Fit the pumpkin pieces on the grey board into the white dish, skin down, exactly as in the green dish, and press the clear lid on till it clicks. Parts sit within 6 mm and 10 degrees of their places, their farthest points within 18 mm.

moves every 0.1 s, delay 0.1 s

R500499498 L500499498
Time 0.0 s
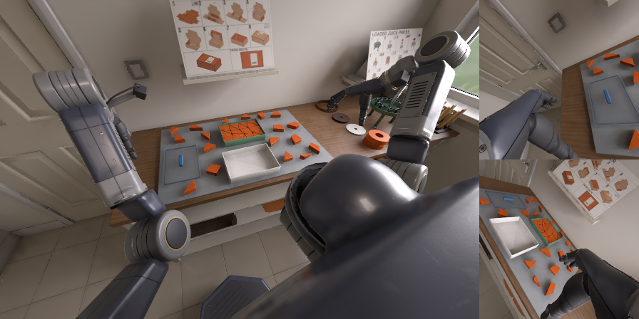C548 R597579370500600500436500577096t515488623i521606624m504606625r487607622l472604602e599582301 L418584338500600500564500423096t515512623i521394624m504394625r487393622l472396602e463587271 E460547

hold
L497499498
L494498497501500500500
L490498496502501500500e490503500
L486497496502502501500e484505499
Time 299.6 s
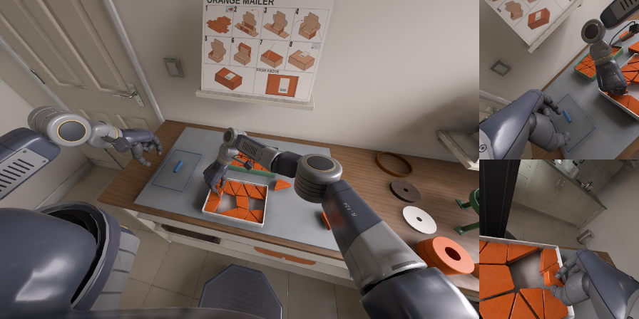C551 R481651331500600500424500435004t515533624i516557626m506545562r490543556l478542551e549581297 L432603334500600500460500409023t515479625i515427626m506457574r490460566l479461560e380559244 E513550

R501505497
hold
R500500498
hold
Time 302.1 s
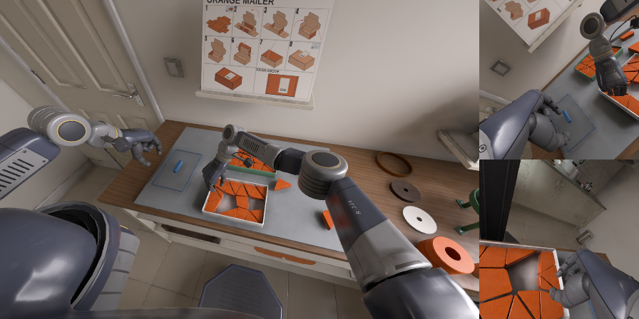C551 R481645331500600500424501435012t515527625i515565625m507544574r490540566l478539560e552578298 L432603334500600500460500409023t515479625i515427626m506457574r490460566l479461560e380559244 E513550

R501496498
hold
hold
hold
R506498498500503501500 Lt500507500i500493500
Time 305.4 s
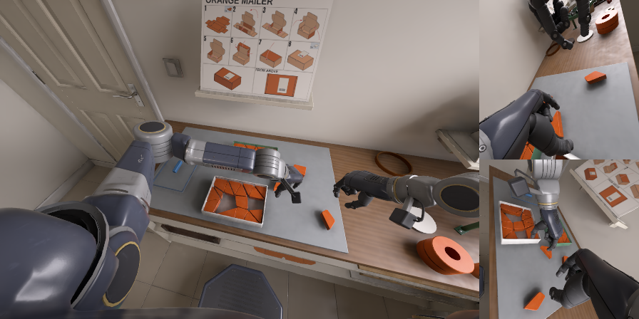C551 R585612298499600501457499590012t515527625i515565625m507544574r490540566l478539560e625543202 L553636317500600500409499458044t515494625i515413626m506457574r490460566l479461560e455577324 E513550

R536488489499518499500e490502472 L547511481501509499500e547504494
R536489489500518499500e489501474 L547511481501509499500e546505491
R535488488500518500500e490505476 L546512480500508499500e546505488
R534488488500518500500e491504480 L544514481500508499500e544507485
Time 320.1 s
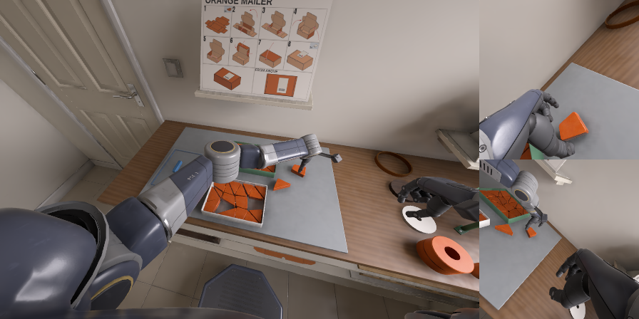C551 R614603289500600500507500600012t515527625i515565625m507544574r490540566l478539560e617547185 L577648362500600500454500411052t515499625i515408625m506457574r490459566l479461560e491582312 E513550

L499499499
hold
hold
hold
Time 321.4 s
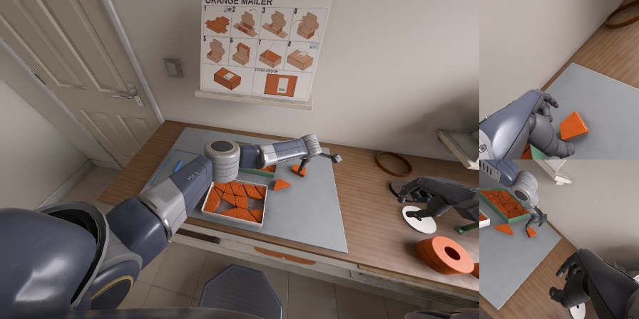C551 R614603289500600500507500600012t515527625i515565625m507544574r490540566l478539560e617547185 L577648362500600500454500411052t515499625i515408625m506457574r490459566l479461560e491582312 E513550

L498519498t500496500i500505500e506505494
L498519499t500496500i500505500
L499515498500501500500t500496500i500505500
L499509499t500496500i500505500
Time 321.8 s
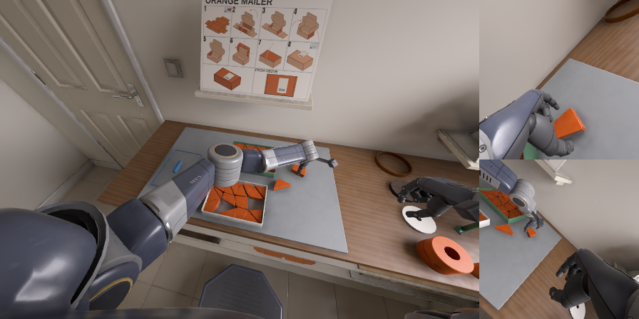C551 R614603289500600500507500600012t515527625i515565625m507544574r490540566l478539560e617547185 L577656362500600500454500411044t515495625i515414625m506457574r490459566l479461560e493585310 E513550

L498503499t500497500i500505500
Lt500497500i500505500
Lt500497500i500505500
Lt500496500i500505500
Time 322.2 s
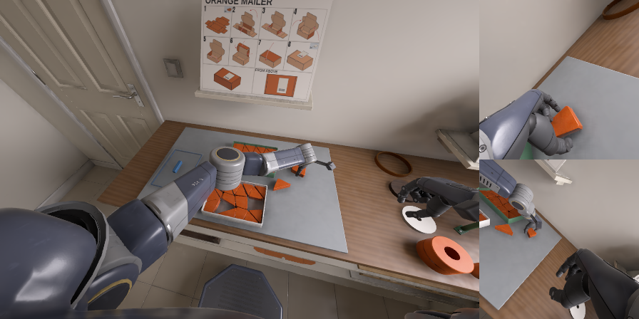C551 R614603289500600500507500600012t515527625i515565625m507544574r490540566l478539560e617547185 L577659362500600500453500412036t515490625i515421625m506457574r490459566l479461560e493586309 E513550

Lt500496500i500505500
Lt500496500i500505500
Lt500496500i500505500
Lt500496500i500505500
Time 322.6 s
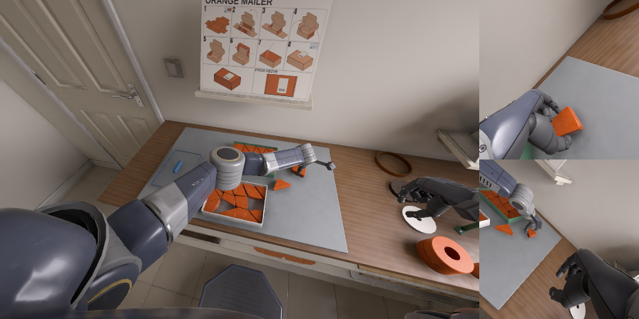C551 R614603289500600500507500600012t515527625i515565625m507544574r490540566l478539560e617547185 L577659362500600500453500412030t515486625i515426625m506457574r490459566l479461560e493586309 E513550

Lt500499500i500502500
Lt501495499i501506499m500500499r500500499l500500499
Lt501490499i501510498m500500497r500500497l500500497
L499498499t501488498i501511497
L499494499m500500497r500500497l501500497
L499487499t501487498i502512497m500500497r500500497l501499498
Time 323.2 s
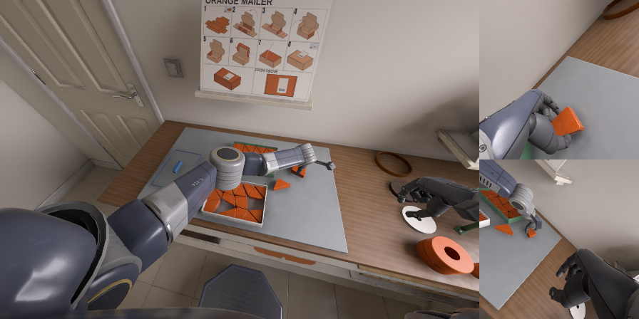C551 R614603289500600500507500600012t515527625i515565625m507544574r490540566l478539560e617547185 L577659362500600500453500412026t515484624i515429625m507457572r490460563l479461557e494586309 E513550

L498477499i502512498m500500497l501499498
L498470499t500487498m500500497r500500497l500500498
L498472499m500500497l500500498
L498479499m500500497r500499497l500500498
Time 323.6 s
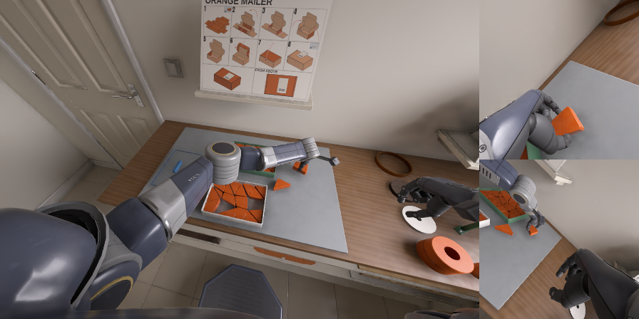C551 R614603289500600500507500600012t515527625i515565625m507544574r490540566l478539560e617547185 L577648362500600500453500411026t515483624i515429625m507457567r490460560l479460554e490581313 E513550

L499488499
Lm500499497r500499498l500499498
hold
Lt501488498r499499499
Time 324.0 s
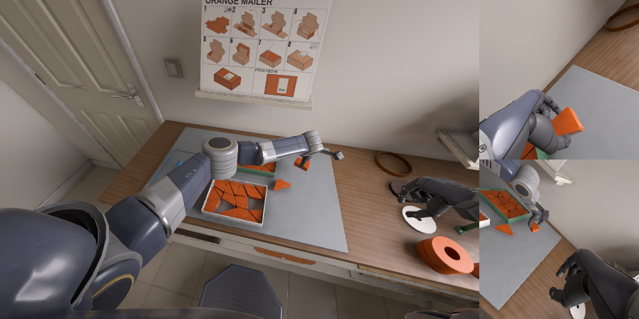C551 R614603289500600500507500600012t515527625i515565625m507544574r490540566l478539560e617547185 L577644362500600500453500411026t514483624i515429625m507456565r490459558l479460553e490580313 E513550

L497499499
L496499497500502500500
L494498495500506500500r500499499l500499499
L491497493500511500500e482500509
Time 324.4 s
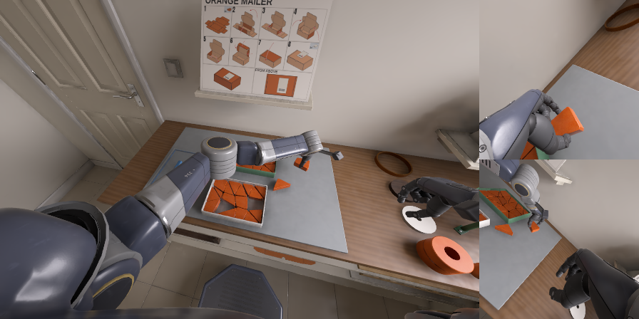C551 R614603289500600500507500600012t515527625i515565625m507544574r490540566l478539560e617547185 L576644362500600500452500412026t515483624i515429625m507456563r490458557l478459552e489580314 E513550

L488497491500515499500e474501511
L486497489500517499500e472504510
L485498488500518500500e474504508
L486499488500519500500e476504506
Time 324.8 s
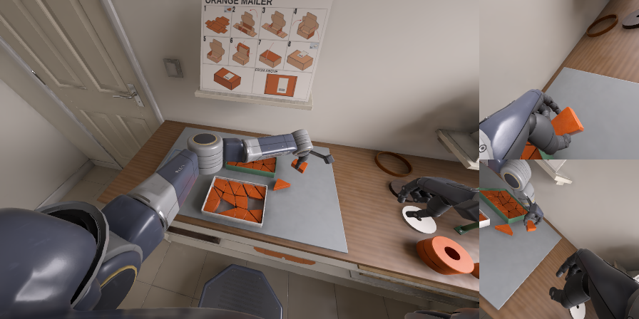C551 R614603289500600500507500600012t515527625i515565625m507544574r490540566l478539560e617547185 L572643357500600500433501426026t515483624i515429625m507456563r490457556l478458551e476582319 E513550

L486500488499519500500
L486499488499518500500
L486499489500518500500t502488498
L485499489500519500500
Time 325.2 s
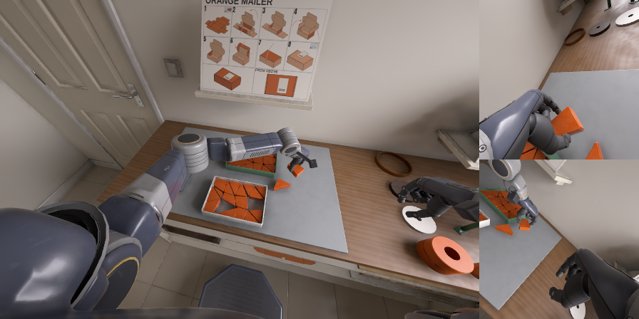C551 R614603289500600500507500600012t515527625i515565625m507544574r490540566l478539560e617547185 L566643353500600500415500448026t515483624i515429625m507456563r490457556l478458551e466584321 E513550

L485499488500519500500
L486499488500519500500
L486499488500519500500e488504500
L485500488500518500500e489503500
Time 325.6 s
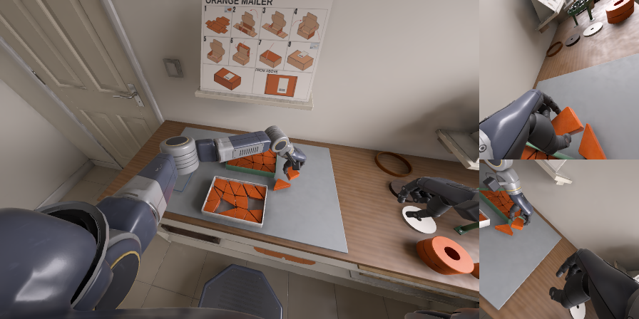C551 R614603289500600500507500600012t515527625i515565625m507544574r490540566l478539560e617547184 L561643349500600501404500471026t516483624i515429625m507456563r490457556l478458551e460586321 E513550

L485499489500518500500
L486499489499519500500
L486499488500519500500
L485500488500519500500
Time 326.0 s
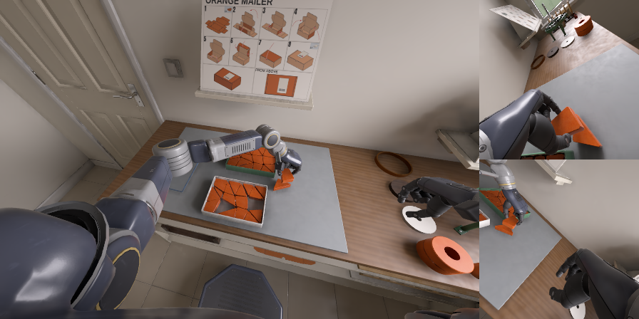C551 R614603289500600500507500600012t515527625i515565625m507544574r490540566l478539560e617547185 L554644343500600500400500502026t516483624i515429625m507456563r490457556l478458551e455589320 E513550

L485499489500519500500
L486499489500518500500
L486499489500518500500e498500500
L486500488500519501500e500498501
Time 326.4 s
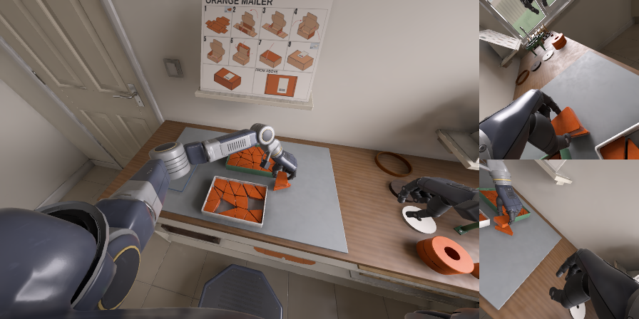C551 R614603289500600500507500600012t515527625i515565625m507544574r490540566l478539560e617547185 L548643339501600500404501529026t516483624i515429625m507456563r490457556l478458551e453591319 E513550

L485500489500519501500e500499500
L486499489500518500500e501499500
L486499489500518500500
L485499488500519500500
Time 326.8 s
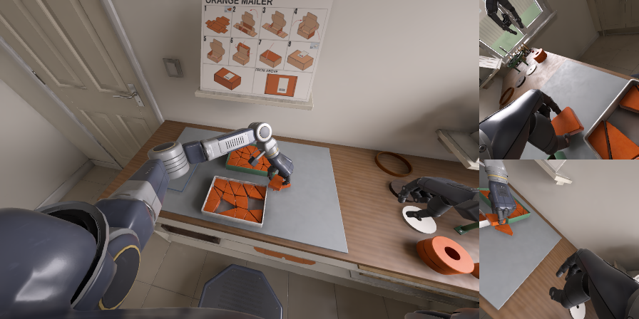C551 R614603289500600500507500600012t515527625i515565625m507544574r490540566l478539560e617547185 L543644335500600501415500552026t516483624i515429625m507456563r490457556l478458551e452590320 E513550

L486499488500519500500
L486499489500518500500
L486499488499518500500
L486500488500518501500
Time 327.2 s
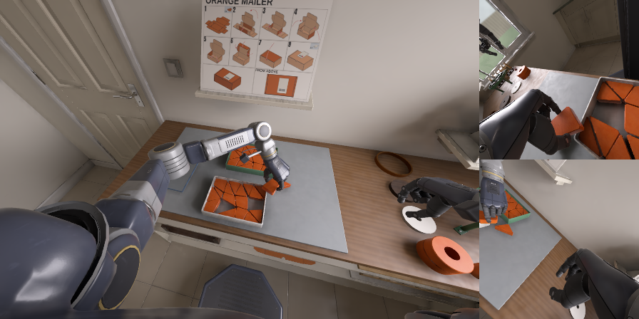C551 R614603289500600500507500600012t515527625i515565625m507544574r490540566l478539560e617547185 L537644330501600501433500574026t516483624i515429625m507456563r490457556l478458551e453591320 E513550

L486500489500519501500e504495502
L485499489500519500500e503494503
L485499489500518500500e502496502
L486499488500518500500e503497501
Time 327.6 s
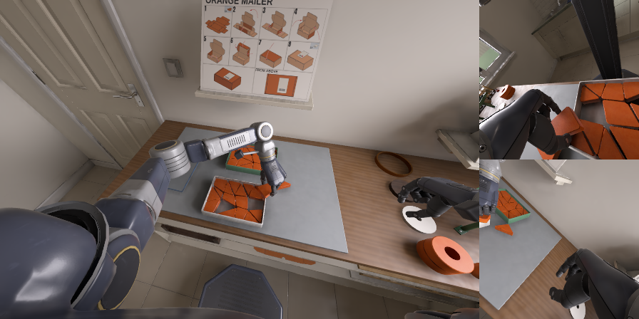C551 R614603289500600500507500600012t515527625i515565625m507544574r490540566l478539560e617547185 L531644325501600500459500591026t516483624i515429625m507456563r490457556l478458551e453589320 E513550

L486500488500518500500
L486500488500518500500
L486501488500519500500
L486501489500518501500
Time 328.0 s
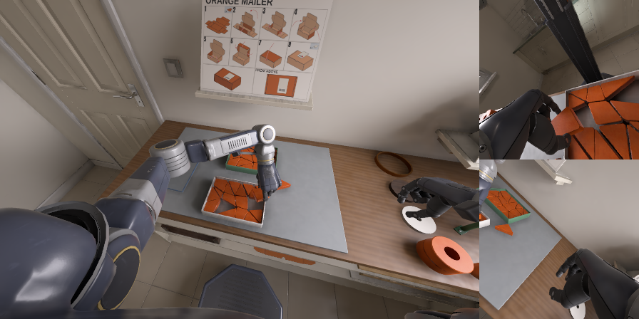C551 R614603289500600500507500600012t515527625i515565625m507544574r490540566l478539560e617547185 L525644320501600500486500599026t516483624i515429625m507456563r490457556l478458551e454589320 E513550

L487501490500516501500
L490500492500512500500
L494500495500508500500
L496500497
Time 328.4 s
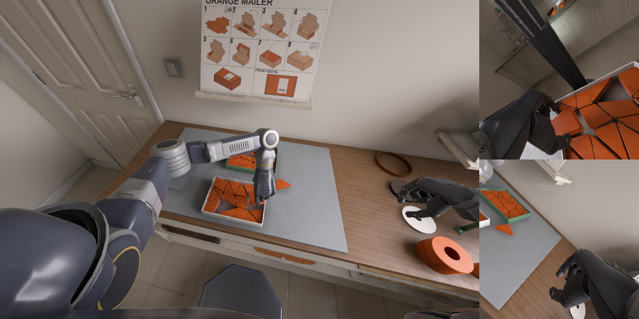C551 R614603289500600500507500600012t515527625i515565625m507544574r490540566l478539560e617547185 L521644317501600500507500600026t516483624i515429625m507456563r490457556l478458551e454589320 E513550

Le501496502
hold
L499499500500500500500
Lt500488499i501513497
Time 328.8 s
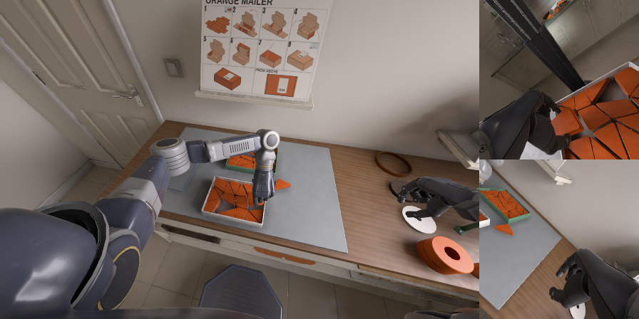C551 R614603289500600500507500600012t515527625i515565625m507544574r490540566l478539560e617547185 L520645316500600500510500600026t516483624i515429625m507456563r490457556l478458551e454587321 E513550

hold
hold
L500503499
L500507499500501500500
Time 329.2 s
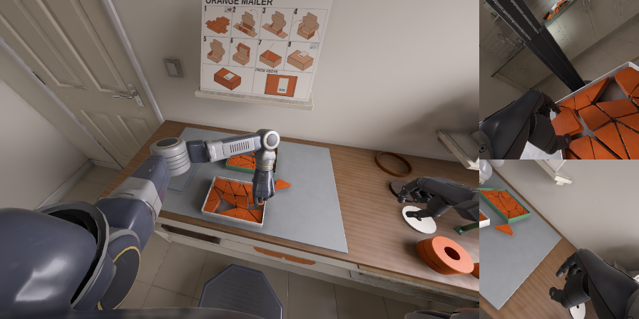C551 R614603289500600500507500600012t515527625i515565625m507544574r490540566l478539560e617547185 L520645316500600500510500600026t515484624i515429625m507456563r490457556l478458551e454587321 E513550

L500511498
L500514499500501499500
L499514499
L498512498
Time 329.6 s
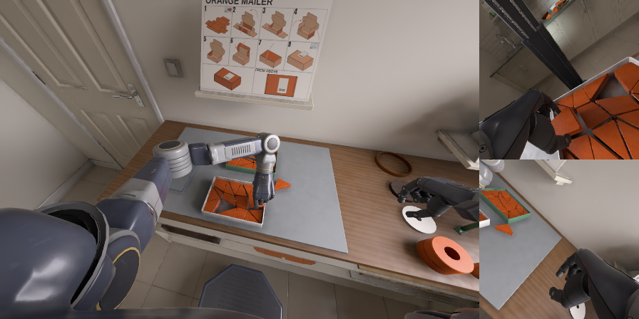C551 R614603289500600500507500600012t515527625i515565625m507544574r490540566l478539560e617547185 L521649316501600500511500599026t515484625i515429625m507456563r490457556l478458551e456590320 E513550

L498509498
L499505498
L499502498
hold
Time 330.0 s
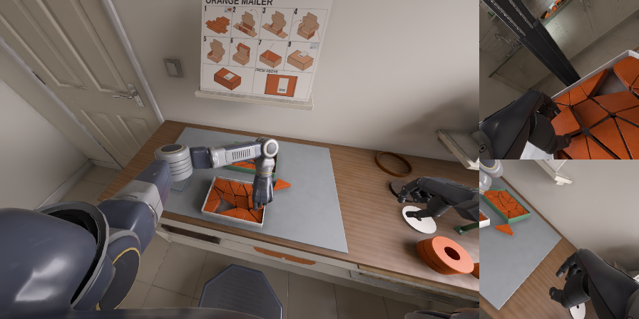C551 R614603289500600500507500600012t515527625i515565625m507544574r490540566l478539560e617547185 L520654316501600500511500599026t515484625i515429625m507456563r490457556l478458551e456592319 E513550

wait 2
Lt500494499i501506499
Lt499500500i500501500
Lt500502500i500498500
Lt500502500i500497500
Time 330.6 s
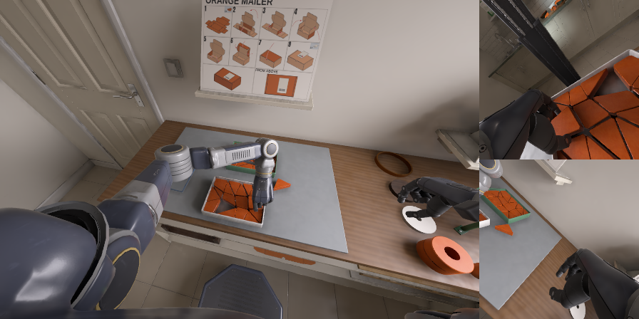C551 R614603289500600500507500600012t515527625i515565625m507544574r490540566l478539560e617547185 L520654316501600500511500599028t515485624i515429625m507456563r490457556l478458551e456592319 E513550

Lt500503500i500496500
Lt500504500i500492500m500501503r500501502l500501501
Lt500502500m500500506r500503503l501503503
Lt501500500m500501507r500502506l500501504
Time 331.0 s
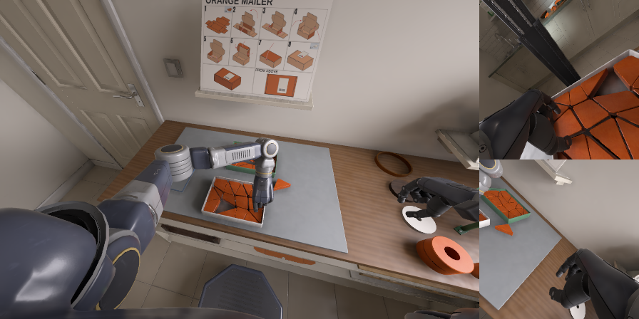C551 R614603289500600500507500600012t515527625i515565625m507544574r490540566l478539560e617547185 L520654316501600500511500599033t515488625i515423625m507456564r490458556l478458551e456592319 E513550

Lt500499500m500500506r500501504l500501503
Lm500500505l501501506
Lr500500502
Lr500500502
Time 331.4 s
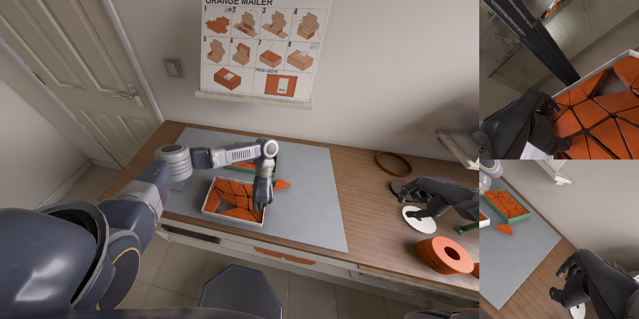C551 R614603289500600500507500600012t515527625i515565625m507544574r490540566l478539560e617547185 L520654316501600500511500599035t515488625i515419625m507456573r490460562l479461557e456592319 E513550

L499497500m500500501r500500502
L499495500r500500502
L499490499r500500502
L498485499r500500502
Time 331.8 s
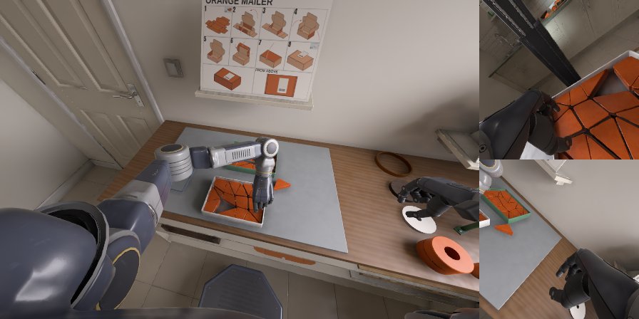C551 R614603289500600500507500600012t515527625i515565625m507544574r490540566l478539560e617547185 L520652316501600500511500599035t515488625i515419625m507456574r490460564l479461559e456591319 E513550

L498483499e499491504
L499483499
L499487499
hold
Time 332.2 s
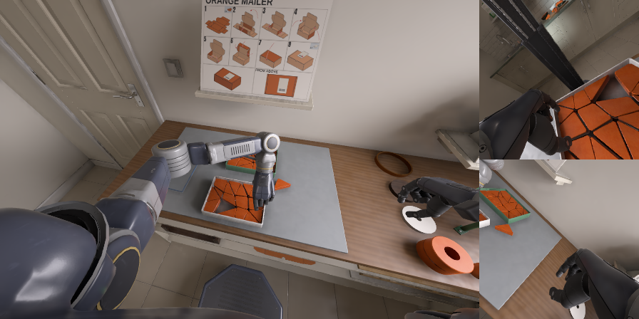C551 R614603289500600500507500600012t515527625i515565625m507544574r490540566l478539560e617547185 L520645316501600500511500599035t515488625i515419625m507456574r490460566l479461559e455588321 E513550

hold
hold
hold
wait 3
R495502506t500492500i500509500 L496498500500497500500
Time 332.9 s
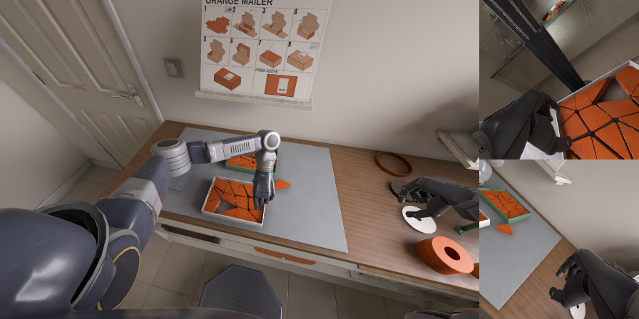C551 R614603289500600500507500600012t515527625i515565625m507544574r490540566l478539560e617547185 L520645316501600500511500599035t515488625i515419625m507456574r490460566l479461559e455588321 E513550

R491506513500499502500t500484500i500517500 L492496501500494500500
R484512523500497504500 L486494502500489500500
R478517532500496505500 L482492502500485500500
R474519537500496505500e520509545 L479490503500482500500e467501495
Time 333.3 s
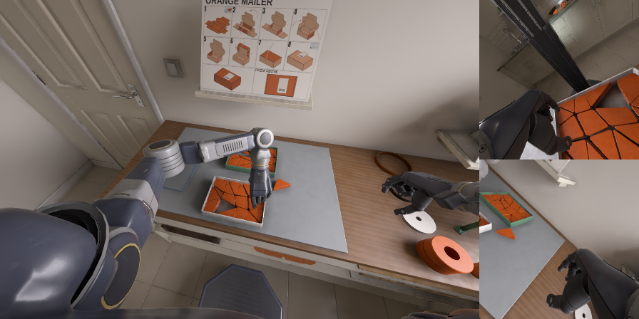C551 R608608299494600500503500600035t515513625i515582625m507544575r490540566l478539560e624550196 L515642317501600500496500600035t515488625i515419625m507456574r490460566l479461559e446589320 E513550

R472520538500496506500e517510548 L478490503500481500500
R471521537501496506500e513515548 L478490503500481500500
R471522536501496506500e510519546 L478490503500481500500
R470522535500495507500e506522547 L478489503500481500500
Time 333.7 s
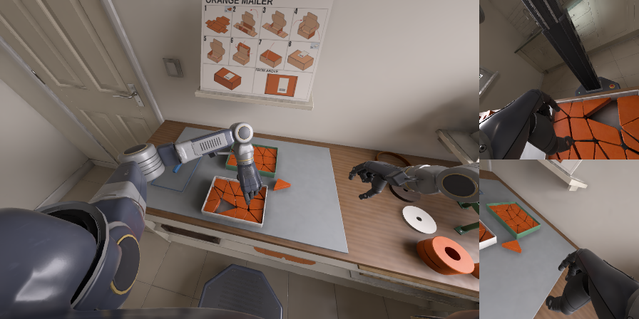C551 R596618316485599499496500600036t515511625i515582625m507544575r490540566l478539560e630556216 L506638318500600500467500594035t515488625i515419625m507456574r490460566l479461559e431590316 E513550

R469522534500495507500e503521546 L478490503500481500500
R467523531500495507500 L478490503500481500500
R465524528500495507500 L478490503500481500500
R462525524500495507500 L478490503499481500500
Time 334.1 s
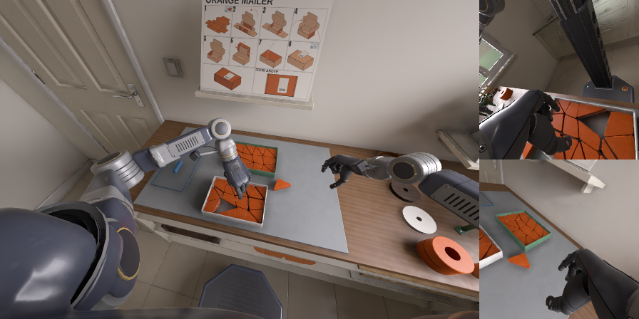C551 R582629330474596497488500599037t515511625i515582625m507544575r490540566l478539560e630566235 L497634320500600501441500581035t515488625i515419625m507456574r490460566l479461559e417591308 E513550

R461525521499495507500e490525535 L479490503500481500500
R460525519499495508500e487525534 L479490503500481500500
R459526517499495508500e485526531 L478490503500482500500
R460526513499495508500 L478490503500482500500e478498480
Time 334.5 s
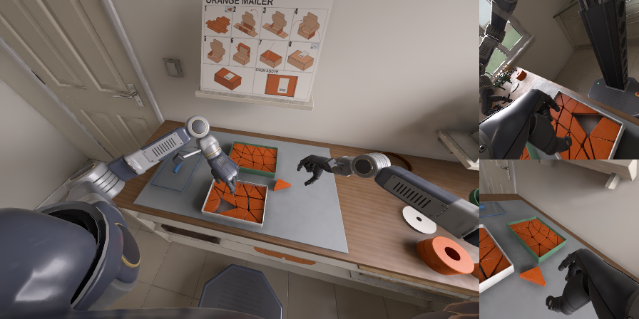C551 R564640339463593492480500598037t515511625i515582625m507544575r490540566l478539560e625578250 L488629322500600500421500561035t515488625i515419625m507456574r490460566l479461559e407592299 E513550

R463524510499496507500 L479490503500481500500e479497479
R473518506500497505500 L479490503500481500500
R483511503500498503500 L479490502500481500500
R492505500 L480490502500481500500
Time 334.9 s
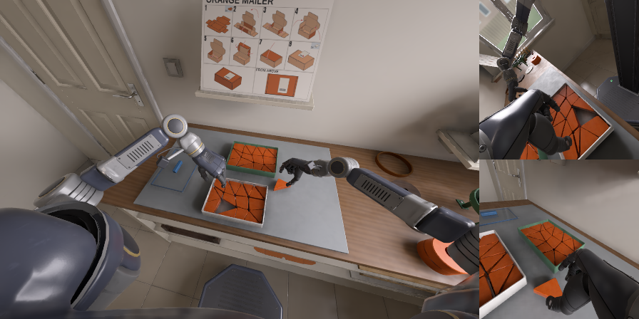C551 R552648342457589489475500597037t515511625i515582625m507544575r490540566l478539560e620585256 L480626324500600501408500539035t515488625i515419625m507456574r490460566l479461559e400592292 E513550

R498501499 L480489503500481500500
L479489503500481500500
R500499499 L479490503500481500500e488496478
L479490503500481500500
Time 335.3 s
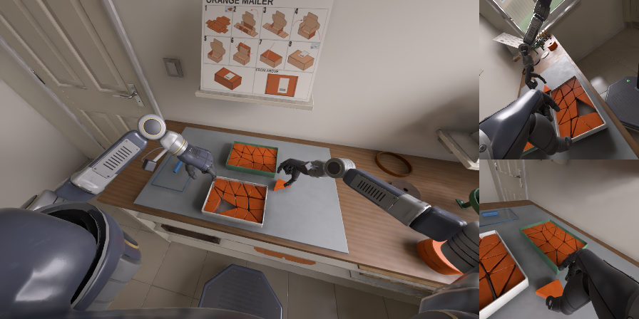C551 R551649343456589489475500597037t515511625i515582625m507544575r490540566l478539560e619587257 L470621326501600500400501507035t515488625i515419625m507456574r490460566l479461559e392592279 E513550

L479490503500482501500
L480490503500482500500
L480490503500481500500
L479490502500481500500
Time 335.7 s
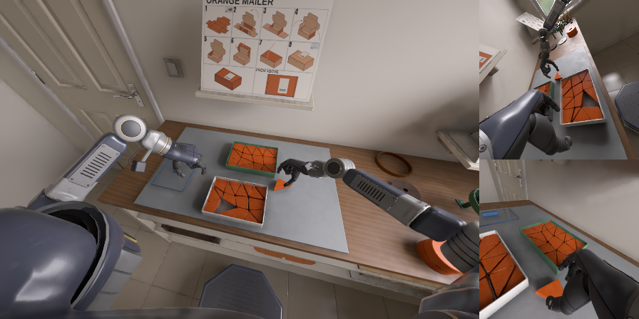C551 R551649343456589489475500597037t515511625i515582625m507544575r490540566l478539560e619587257 L462617328501600500402501482035t515488625i515419625m507456574r490460566l479461559e389592272 E513550

L479490503500481500500e493494482
L480490503500481500500
L480490502500481501500
L479490503500481500500
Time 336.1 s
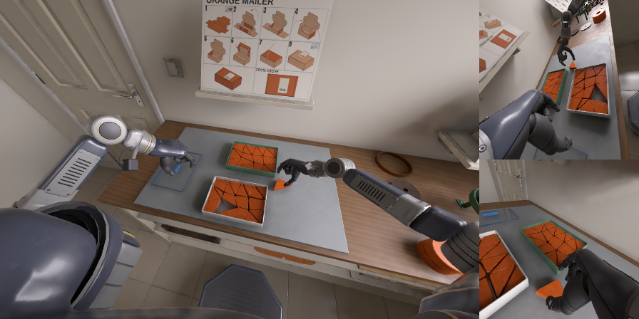C551 R551649343456589489475500597037t515511625i515582625m507544575r490540566l478539560e619587257 L452613330500600500411500454035t515488625i515419625m507456574r490460566l479461559e386590263 E513550

L479490503500481500500
L480490503500481500500
L480489503500481500500e496491488
L479489502500481500500
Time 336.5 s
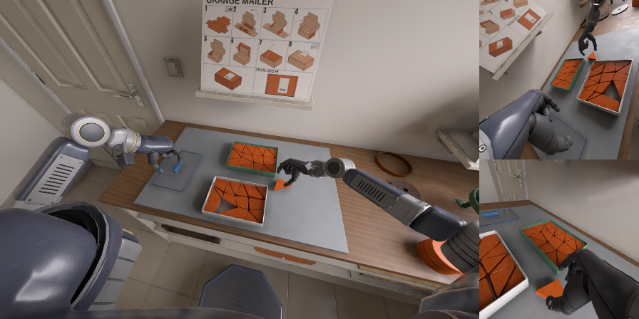C551 R551649343456589489475500597037t515511625i515582625m507544575r490540566l478539560e619587257 L442608332501600500431501428035t515488625i515419625m507456574r490460566l479461559e384587255 E513550

L479490502500482501500
L481490503500482500500
L482491503500483500500
L486493501500488500500
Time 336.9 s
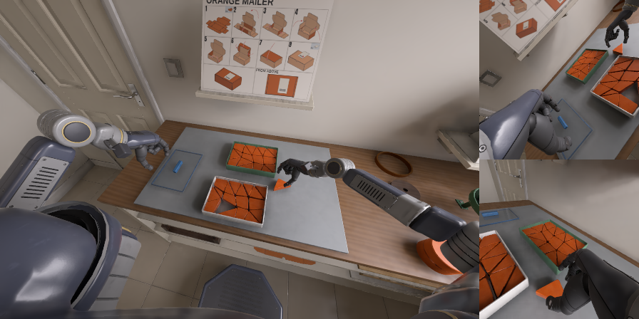C551 R551649343456589489475500597037t515511625i515582625m507544575r490540566l478539560e619587257 L433604334501600500453500412035t515488625i515419625m507456574r490460566l479461559e383585251 E513550

L492495500500492500500
L496497500
L499499499500499501500
hold
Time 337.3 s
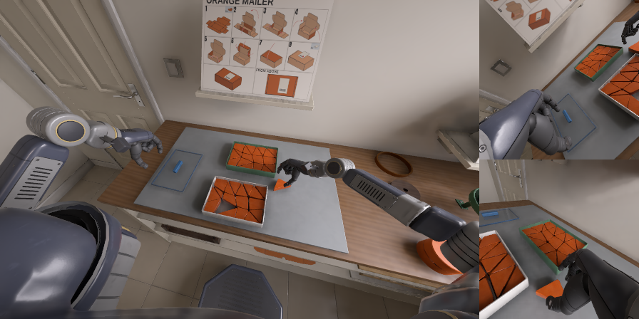C551 R551649343456589489475500597037t515511625i515582625m507544575r490540566l478539560e619587257 L431603334501600500460500408035t515488625i515419625m507456574r490460566l479461559e383584250 E513550

hold
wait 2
R501499499 L501500498
R502499498 L502500498
hold
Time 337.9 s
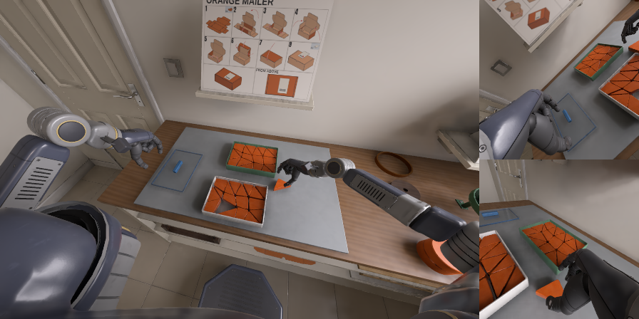C551 R552649343456589489475500597037t515511625i515582625m507544575r490540566l478539560e619587257 L431603334500600500460500408035t515488625i515419625m507456574r490460566l479461559e383584250 E513550

hold
R500500499
hold
R500503499
R501509499
